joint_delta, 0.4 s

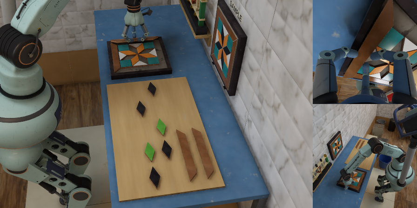R joints -42 43 86 -13 49 141, 401 359 40, -1 -10 -99, -1 -99 10, 30, tips 0 -26 134, 17 13 131, -17 13 131. Torso joints 254. Base. Camera 249 -1085 1003, 13 71 -69, 99 -17 1

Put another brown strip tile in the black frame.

R502508501505484496485t500506497i498496498m502496498 B500500500
